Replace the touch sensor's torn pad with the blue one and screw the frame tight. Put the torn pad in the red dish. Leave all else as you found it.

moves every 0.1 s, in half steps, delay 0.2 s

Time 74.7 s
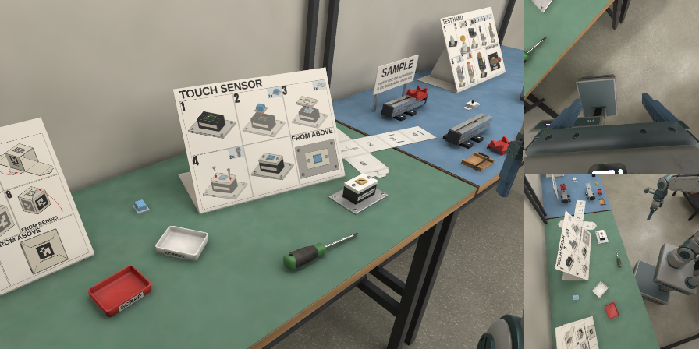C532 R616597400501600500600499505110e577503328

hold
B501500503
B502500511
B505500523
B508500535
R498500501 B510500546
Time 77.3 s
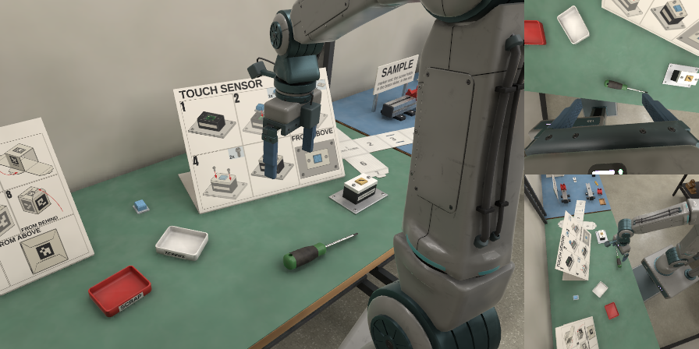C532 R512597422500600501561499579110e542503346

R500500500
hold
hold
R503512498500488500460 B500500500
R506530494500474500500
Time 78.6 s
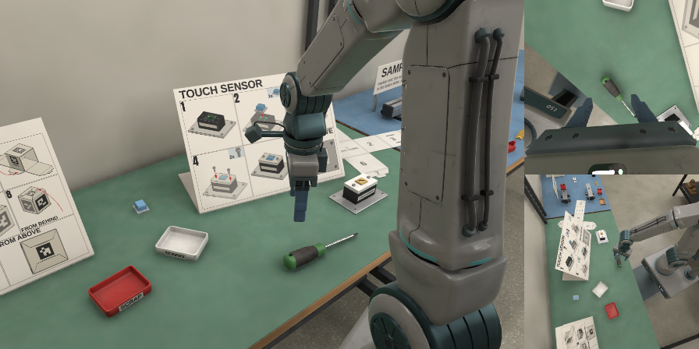C532 R517622418500600500491500600070e539505355

R506546494501460502500
R503528498501474502500
R502512499500488500500
hold
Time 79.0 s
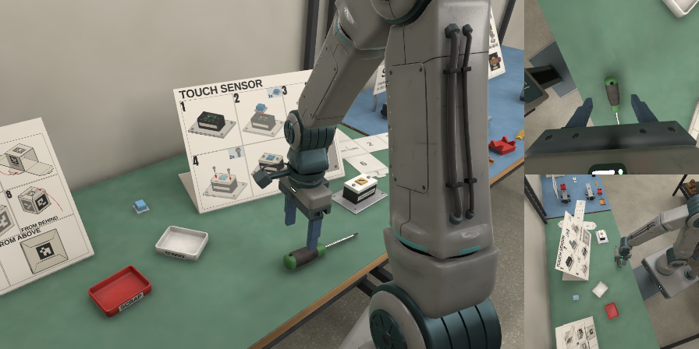C532 R519636416500600500451500587070e536508364

hold
hold
hold
R500506500503500493493
R497516499509500485500
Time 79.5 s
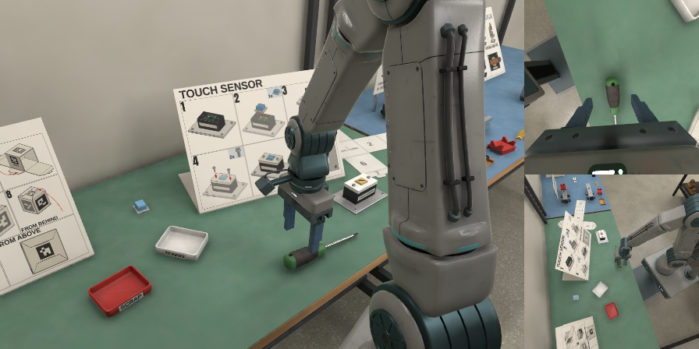C532 R520638415500600500447500585070e536508365

R494530499516500473493
R494538499523500462500
R496542500527500457493e393530503
R498542501529500456500
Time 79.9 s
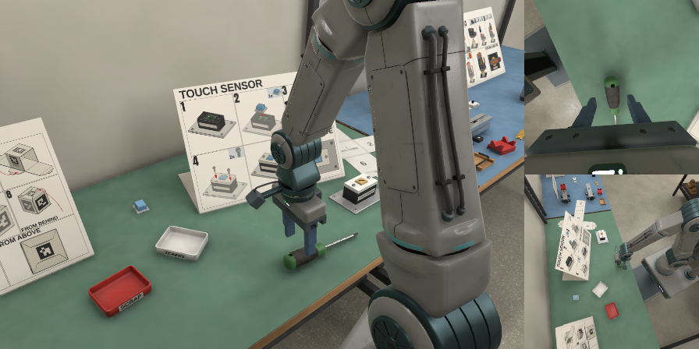C532 R519642415513599508447501585056e531509366

R505540504525500461495
R505532504522500467500
R505522504516500476500
R504514502511500484493
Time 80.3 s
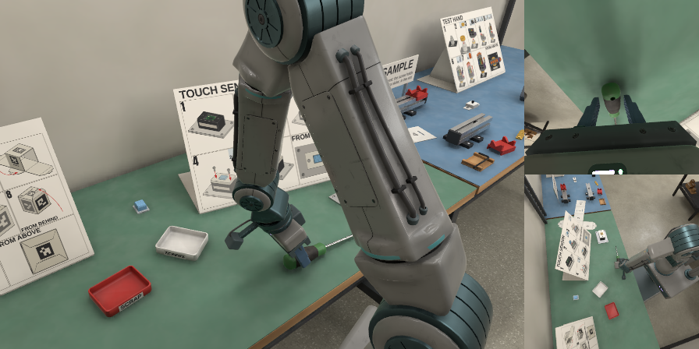C532 R519650416540588525447501585044e507517365

hold
R501502502503500498493
hold
R500500500500500500493
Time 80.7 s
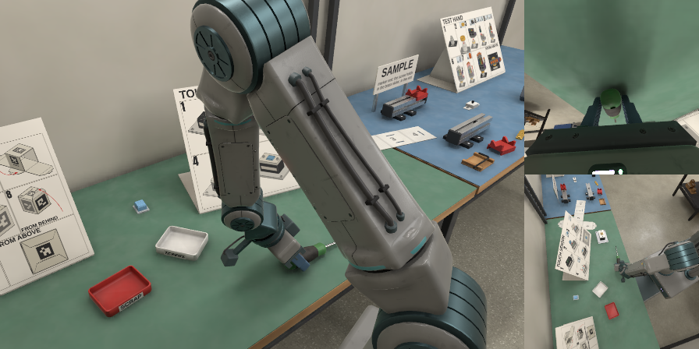C532 R519653416549582530447500585033e495524363

hold
hold
hold
R500484500496502505500
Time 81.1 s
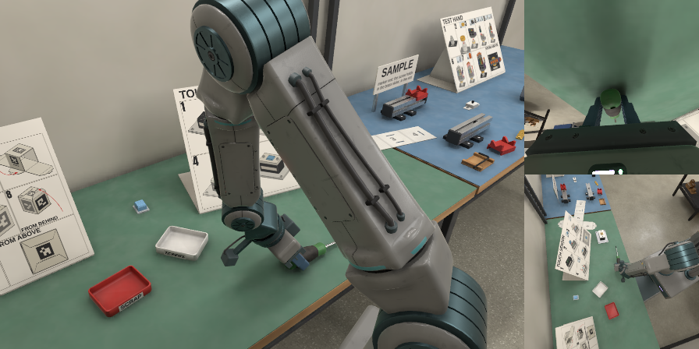C532 R519653416548582530447500585033e495524363

R503466501491504513500
R508438505484508527500
R507418507478510537500
R508406509476514545500
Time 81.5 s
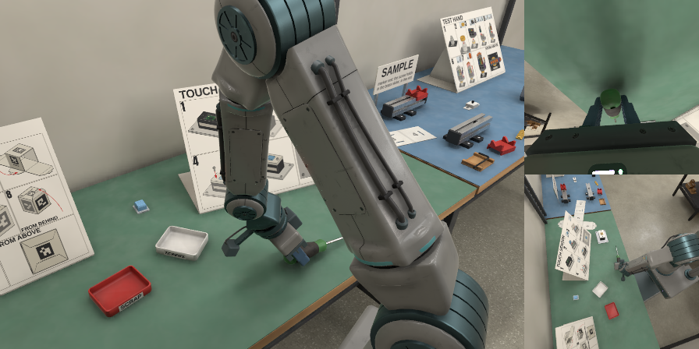C532 R520648416544586526448500586033e501520363

R508406509474514549500
R507414507475514551500
R505422508475514551500
R505432508478514552500
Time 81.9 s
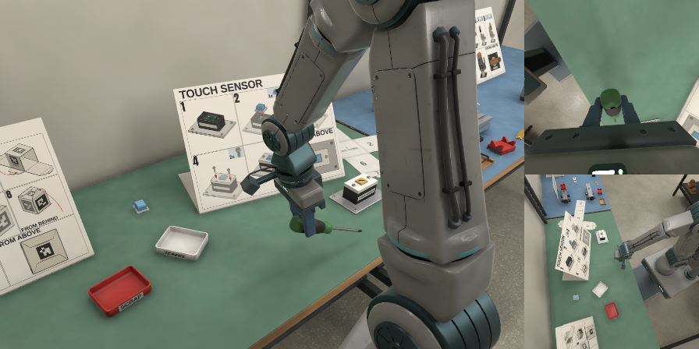C532 R522630418516598508457500590033e531507359

R504442510479512553500
R504454510480514555500
R504464510482514554500
R503476508483514553500
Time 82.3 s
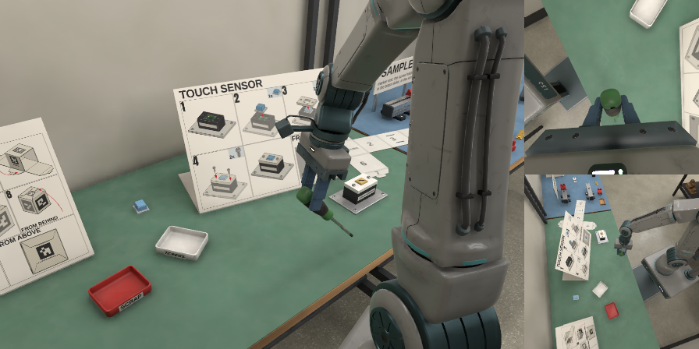C532 R523617419480598493465500594033e542505355

R501484506485514552500
R501494506486512546500
R500500504489510540500
R501502502494506528500
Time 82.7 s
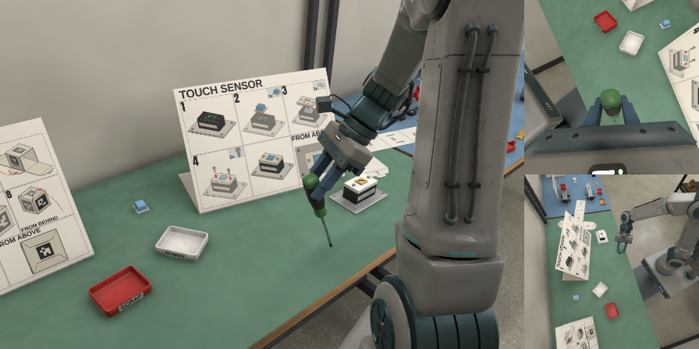C532 R523612421445582486475500597033e546506361

R500502500497504518500
R500504500498502508500
R500508500
R499508498
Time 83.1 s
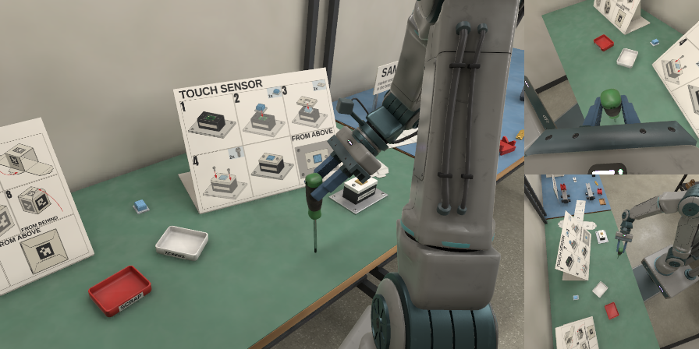C532 R524613421430570485479499598033e549509369

R502508499
R514508503
R530508507500500496500
R558512513501500487500
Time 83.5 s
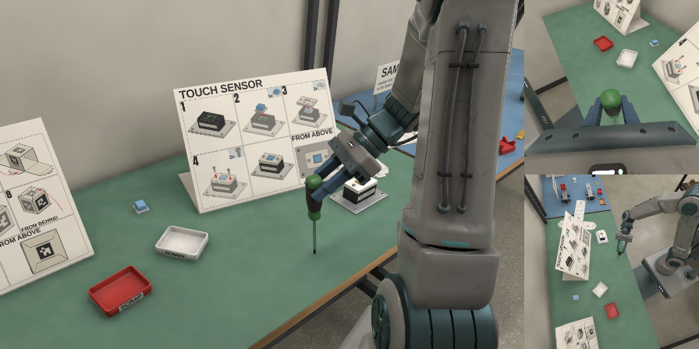C532 R524613421430570485479499598033e550509370

R573516516504502476500
R560518512506502468504
R532514506507500462500
R512510500508498460504
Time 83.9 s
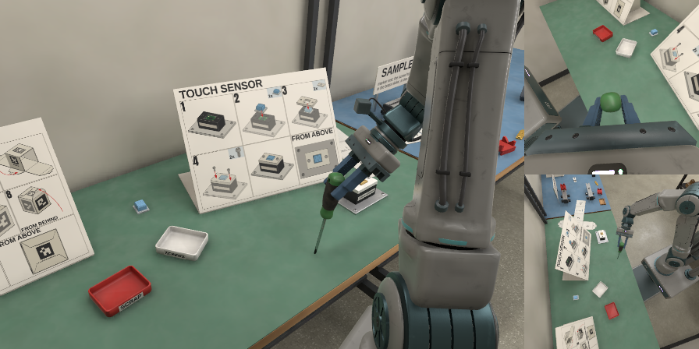C532 R535614424436576486479500598032e551510371

R504508500507500458500
R503508498506500461500
R503506498506500461500
R503506498507500465500
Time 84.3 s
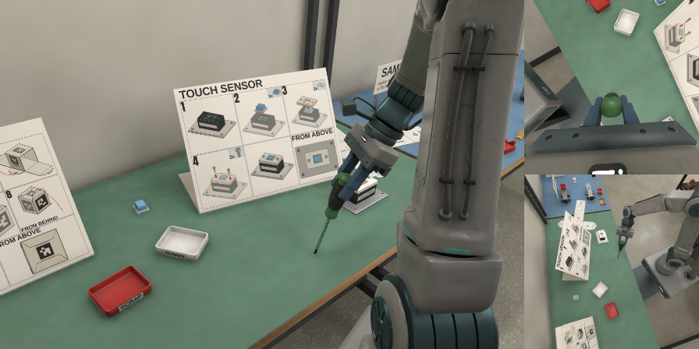C532 R538615424457590491480499598032e548507364

R502506499505500471500
R502506499503500479500
R502506499500500486500
R502504499499498491500
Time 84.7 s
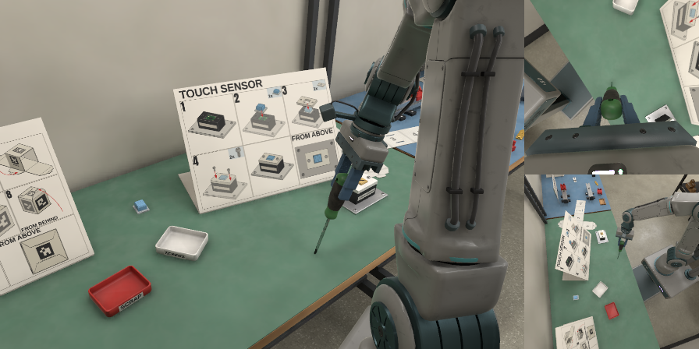C532 R538615424476597496480499598032e546505357

hold
hold
R502488499498506497500
R502470499497516495500
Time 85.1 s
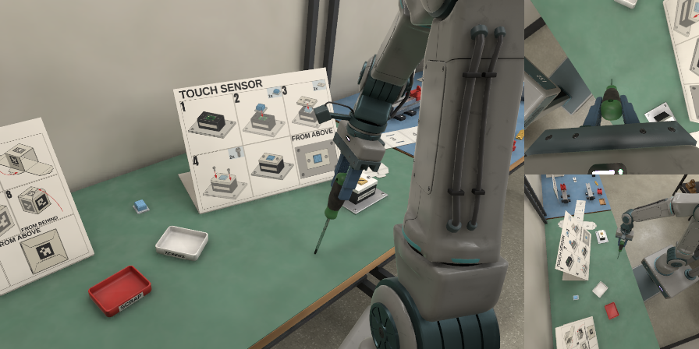C532 R538615424479598496479499598031e545505356

R500452500491548494500
R500444500486582492500
R501440502483600492500
R502440503483606492500
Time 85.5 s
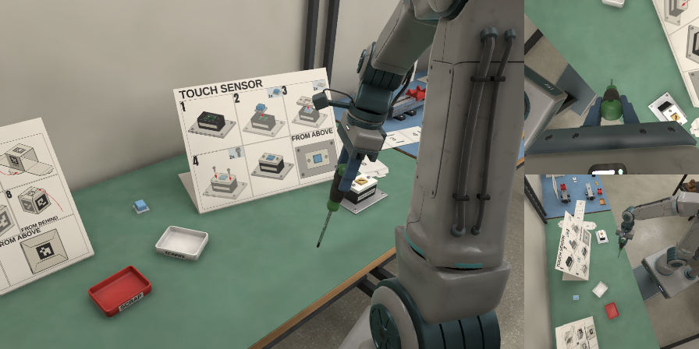C532 R538609424482598496502504600031e546504353

R506448510483608492500
R510456520483608492500
R514468529483608492500
R518478536485608491500
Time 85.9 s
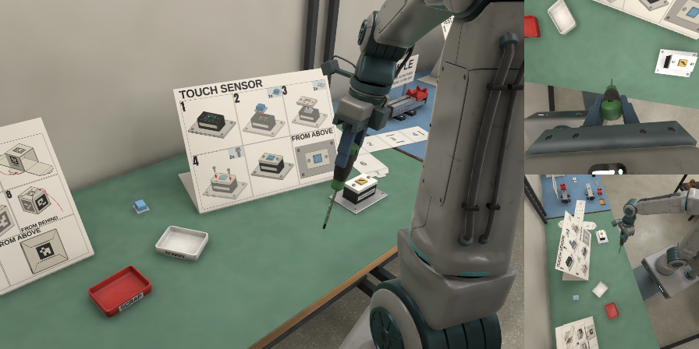C532 R539597426485599497570512571031e547503347

R521488546487608491500
R524494553490608492500
R526498557490608492500
R527500559490608492500
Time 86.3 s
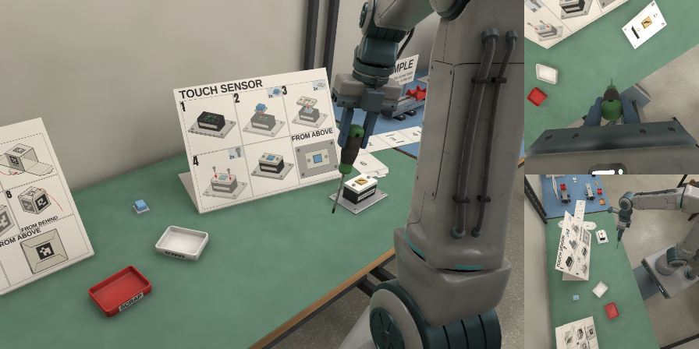C532 R543593434489599497599511502031e545504351

R527502559491608494500
R527502559493608493500
R528500556495608492500
R526500557495608492500
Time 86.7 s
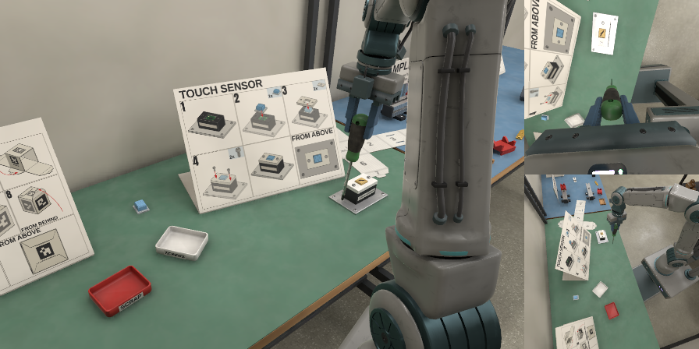C532 R549593446493600498573504432031e542507362

R527500559496608493500
R527500559496610493500
R529500557497608492500
R527502554500606493500
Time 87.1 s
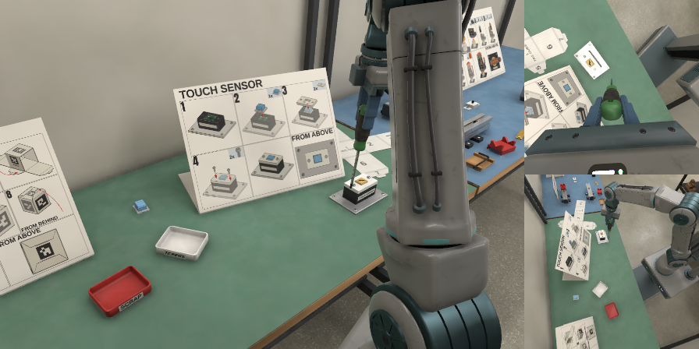C532 R554593457496600498505498400031e538512374

R522506547501596494500
R517508534500582496500
R510510520500558496500
R503512508501536497500
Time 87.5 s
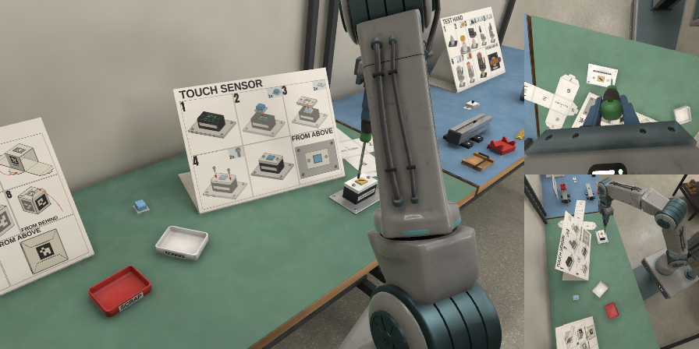C532 R559594468500600499439499421031e533518384

R500508500502516499500
R500502500
hold
R500498500500500500500
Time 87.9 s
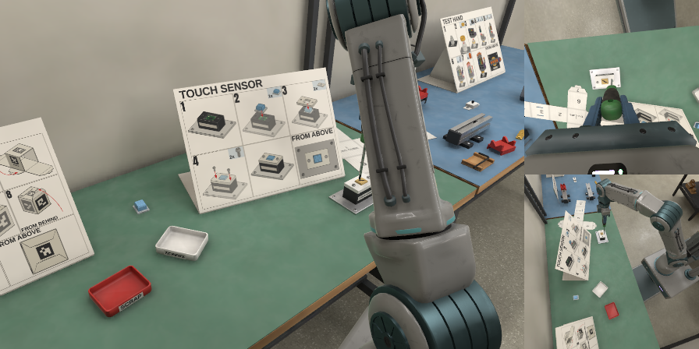C532 R560596469501600499422500437031e531521388

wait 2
R497510502500504500500
R493520507501510502500
R489524509501512502500
R491520508501508502500
R493516504503504501500
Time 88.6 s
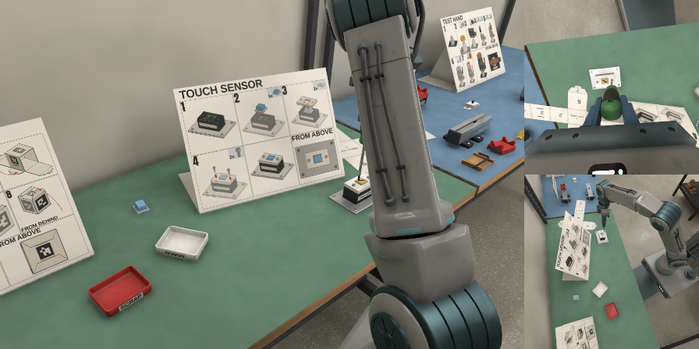C532 R559597470501600500420500440031e530522389

R498512501
R500510500
R500510500500496500500
R500510500500476500500
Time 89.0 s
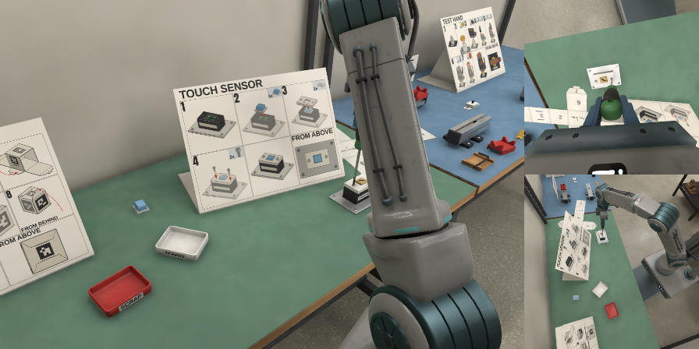C532 R558601471500600501418501443031e529523389

R500508500500448500500
R500508500500418500500
R500508500500396500500
R500508500500384500500
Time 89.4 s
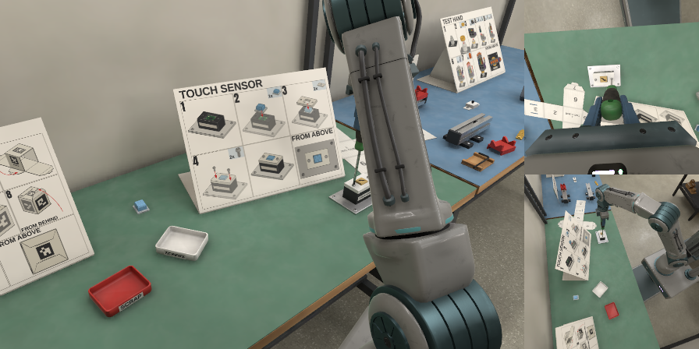C532 R558602471500600501429501430031e530522389

R500508500500382500500
R500508500500382500500
R500508500500382500500
R500508500500382500500
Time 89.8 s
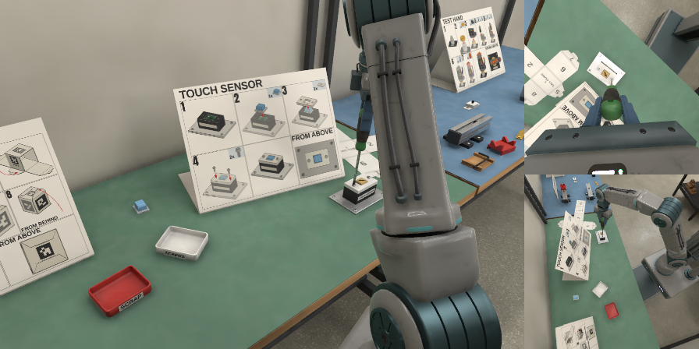C532 R558602471500600501497501400031e536521388

R500508500500382500500
R500506500500382500500
R500506500500382500500
R500506500500382500500
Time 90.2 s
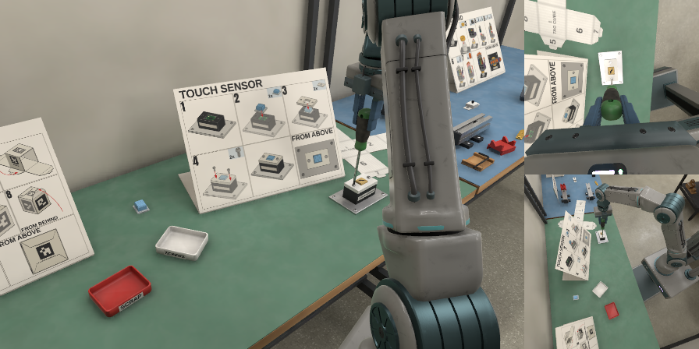C532 R558602471500600500571501430031e541519388

R500506500500382500500
R500506500500382500500
R500506500500382500500
R500506500500382500500
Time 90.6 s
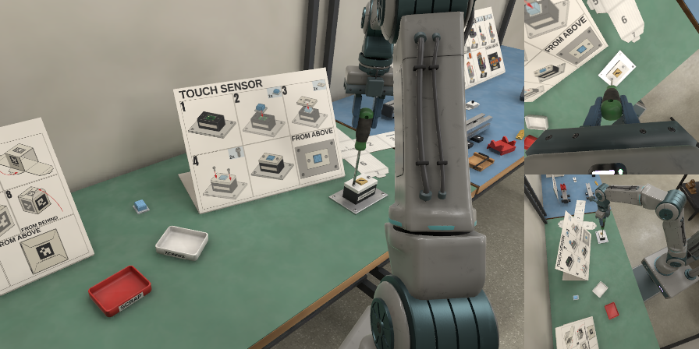C532 R558602471500600500600500504031e546519387

R500506500500382500500
R500506500500382500500
R500506500500382500500
R500506500500382500500
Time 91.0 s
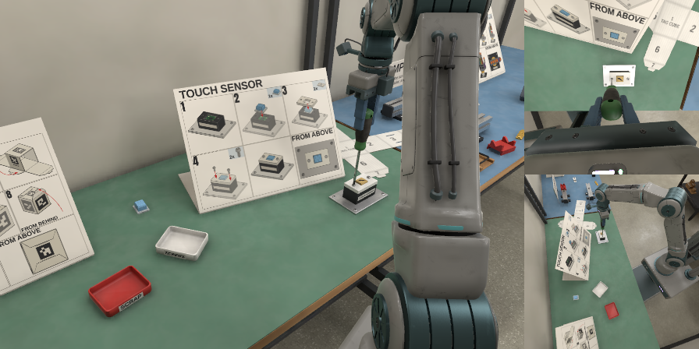C532 R558602471500600500565500576031e550519387

R500506500500382500500
R500506500501382502500
R500506500501382502500
R500504500500382500500
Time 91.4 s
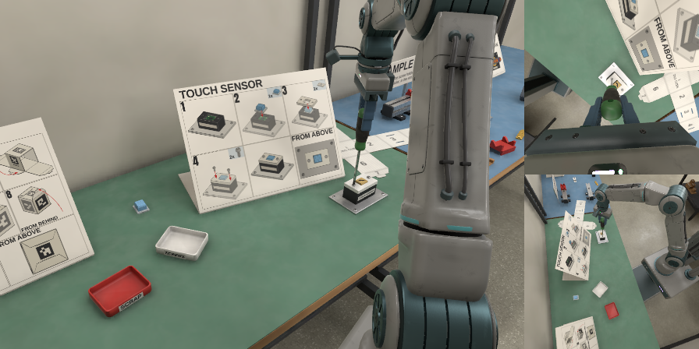C532 R558602471501600500488500599031e554519387

R498504501500384500500
R500504500500386500500
R500504500501392502500
R500504500501416502500
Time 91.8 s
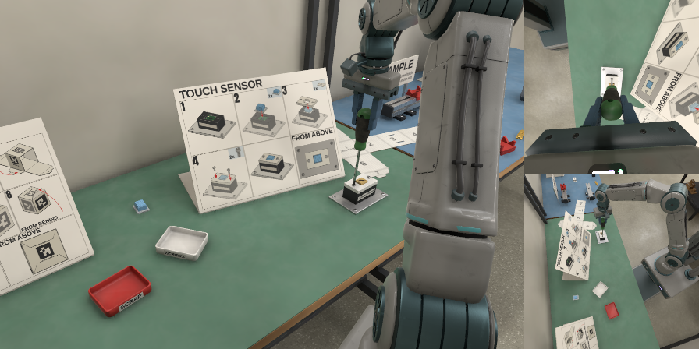C532 R558602471501600500420501560031e559519386

R500506500500444500500e537510503
R498504501500470500500
hold
R500504500
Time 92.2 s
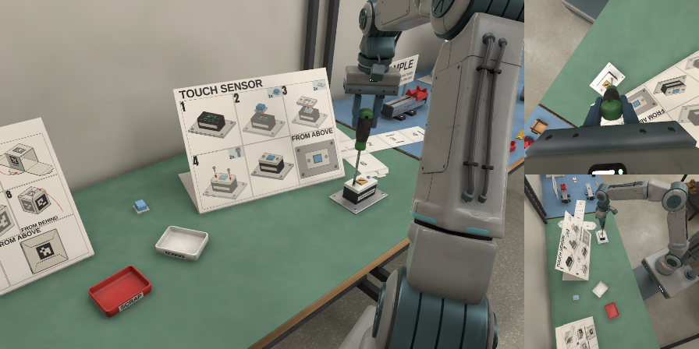C532 R558602471501600501400501504031e564520386

hold
hold
R500494500500506500500
R500486500500516500500
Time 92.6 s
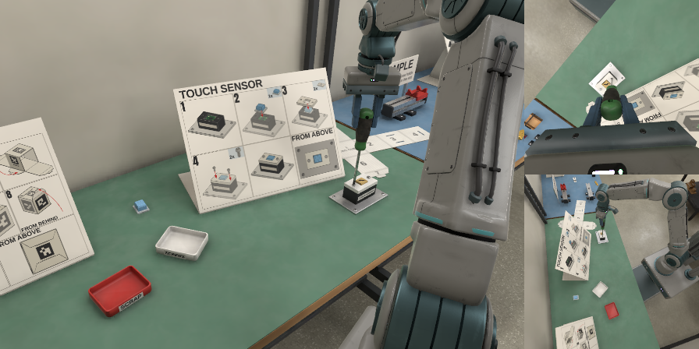C532 R558602471501600501400501499031e566520386

R499486498500536500500
R499492498500558500500
R500498500498586501500
R500498500500608500500
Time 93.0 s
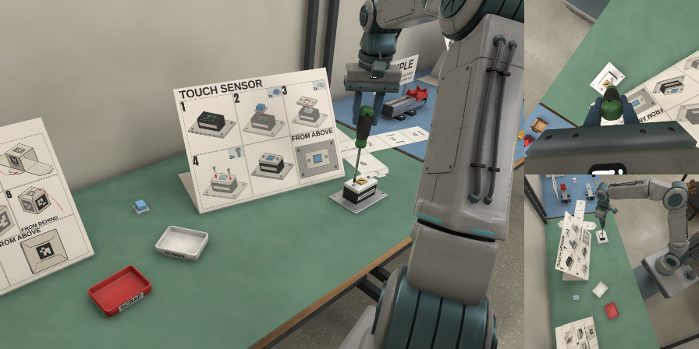C532 R558600471501600501401501512031e565520385

R499498498499618498500
R499498498499618498500
R500498500500620500500
R500498500500620500500
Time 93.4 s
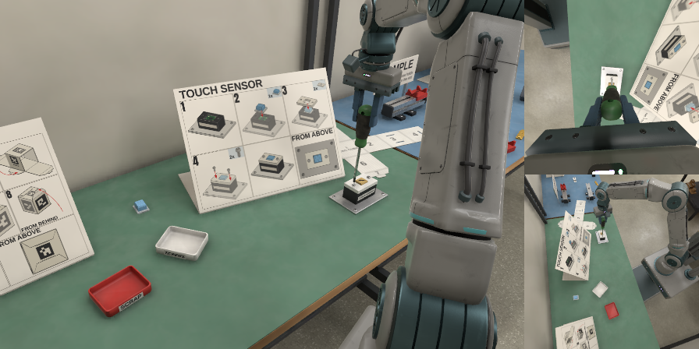C532 R558600471501600500432500573031e560519385

R499498498500620500500e485498502
R499498498497620499500
R502500499497620499500
R499498498499620498500
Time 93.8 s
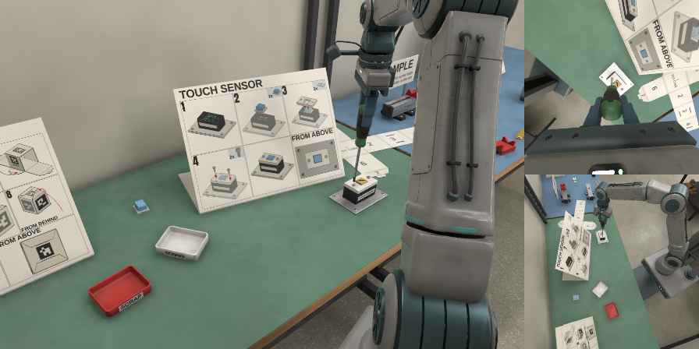C532 R558599471501600500509500600031e556518386

R499498498500620500500
R499498498500620500500
R502500499500620500500
R500500500499620498500
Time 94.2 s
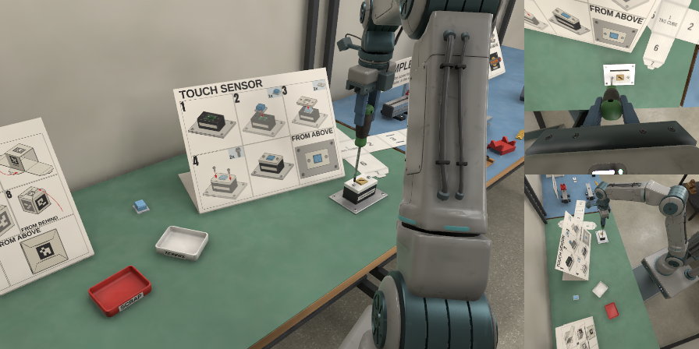C532 R558599471500600499581500559031e552518386

R499498498500620500500
R499498498500620500500
R501498497500620500500
R502498499498620501500
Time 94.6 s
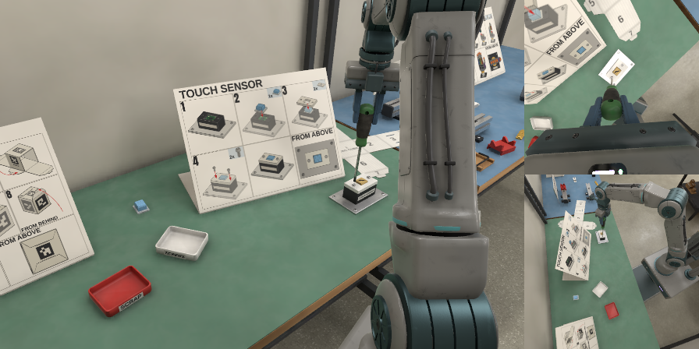C532 R558599471500600500598500478031e547518386

R500498500498620501500
R500498500499620498500
R499498498499620498500
R499498498500620500500
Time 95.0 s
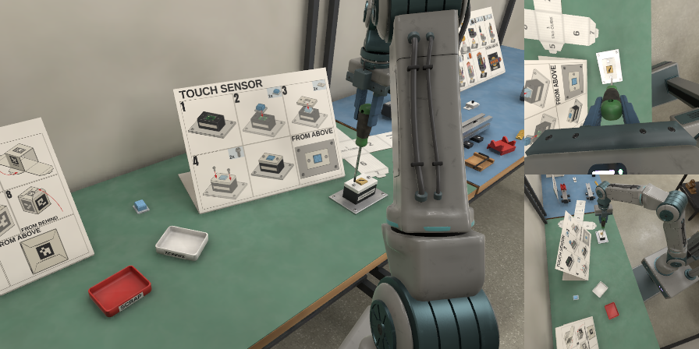C532 R558599470499600500548501412031e542518386

R500498500500620500500
R500498500499620498500e480504503
R500498500499620498500
R502498499500620500500
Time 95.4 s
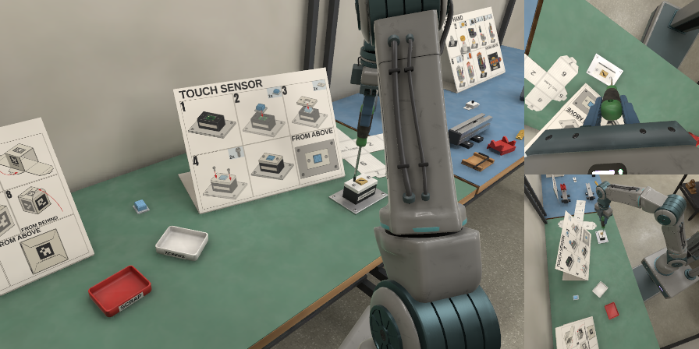C532 R558598470499600501466500406031e537519386

R501498497500618500500
R499498498499610498500
R500498500499586498500
R500500500500558500500
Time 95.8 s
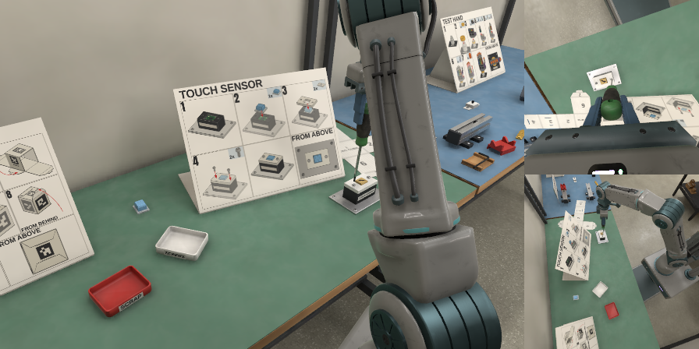C532 R558598470500600501407500463031e532520387

R502498499500530500500
hold
hold
hold
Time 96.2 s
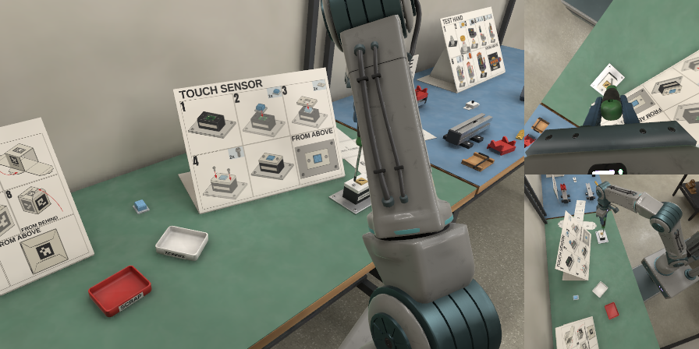C532 R558598470501600501400501508031e529521388

R500500500
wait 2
R501508506500494500500
R502514511500488500500
R502518511500490500500
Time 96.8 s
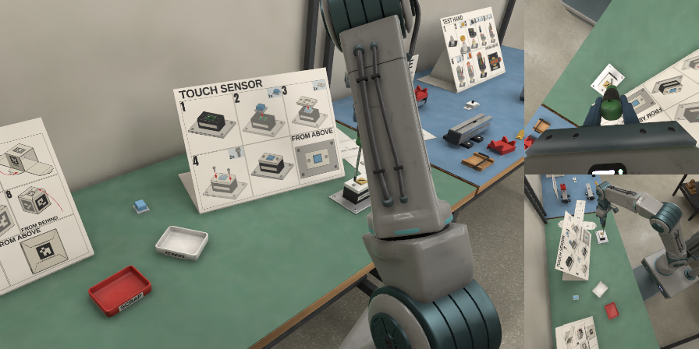C532 R558598470501600501400501508031e529521388

R500514504
R500512500
R500510500500496500500
R500508500500472500500
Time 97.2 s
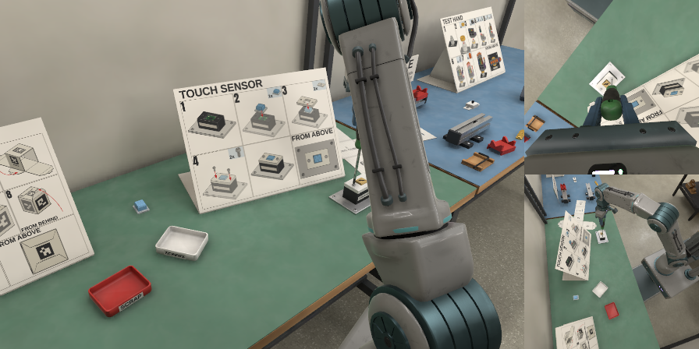C532 R558601472501600501400501503031e529523390

R500508500500444500500
R500508500501414502500
R500508500501394502500
R500508500501382502500
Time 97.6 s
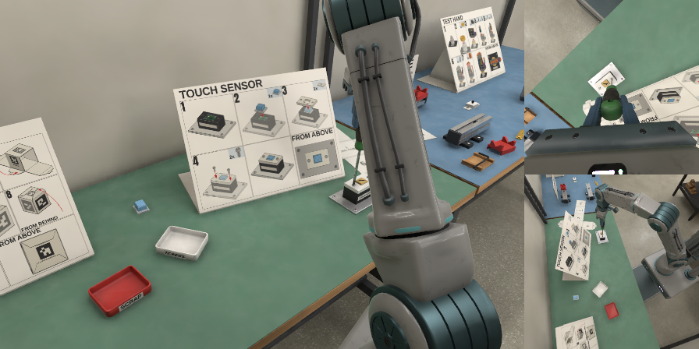C532 R558601471501600501401501484031e530522390

R498508501502378499500
R498508501502378499500
R501508502500378500500
R501508502501378502500
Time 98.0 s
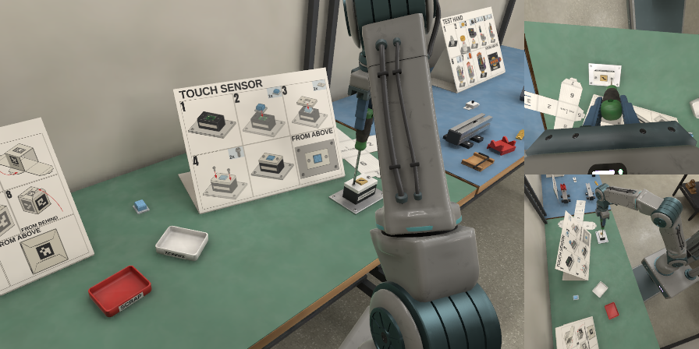C532 R558601471500600501441501419031e536521389

R501508502501378502500
R500508500503378501500
R498508501502378499500
R499508503502378499500
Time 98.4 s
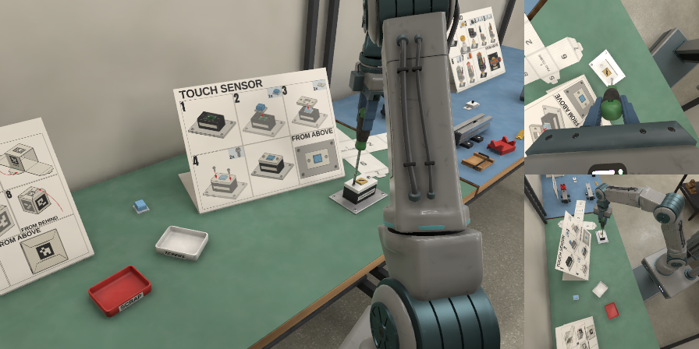C532 R558601471499600500522500403031e541520388

R499506503500378500500
R501506502501380502500
R500506500501380502500
R500506500503378501500
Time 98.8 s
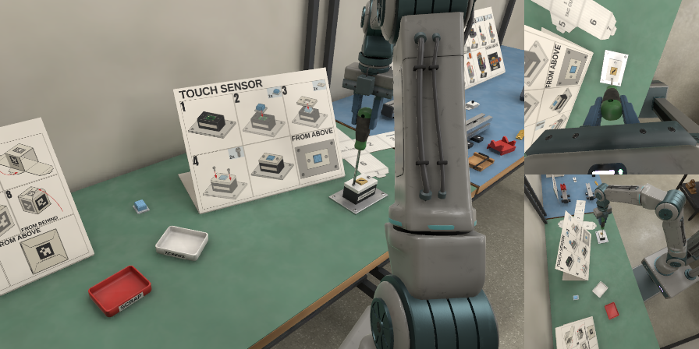C532 R558601472500600500588500453031e546519388

R500506500502378499500e529500498
R500506500501378502500
R501506502501378502500
R500506500500378500500
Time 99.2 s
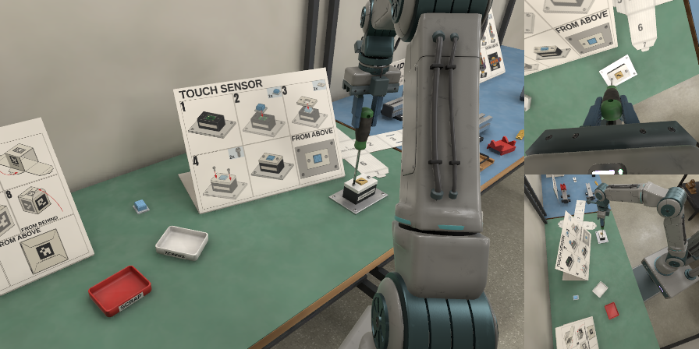C532 R558601471500600499590500544031e553519387

R500506500502378499500
R500506500503378501500
R501506502501378502500
R501506502500378500500
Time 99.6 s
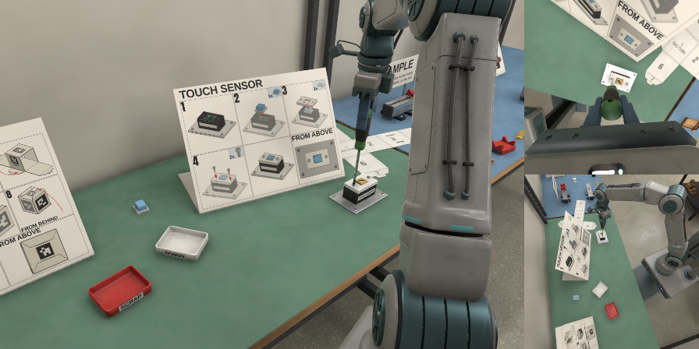C532 R558602471500600499526501597031e557519387

R501506502502378499500
R500506500503378501500
R500506500503380501500
R501506502501382502500
